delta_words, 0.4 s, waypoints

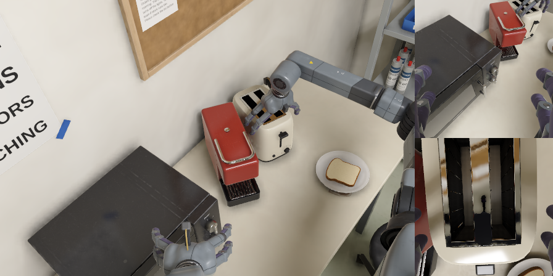R 144 1122 1055, -11 97 23, 89 0 45, 151, tips 22 -99 169, 22 99 169, -22 98 169, -22 -99 169. L -119 885 444, -6 67 74, 100 5 4, 151, tips 22 88 176, 22 -88 176, -22 -88 176, -22 88 176. Camera 1301, -7 75 65, 100 9 0

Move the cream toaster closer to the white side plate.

R left 10 away 25 tipaway 0t500500500i500500500m500500500r500500500 L right 0 tipaway 0
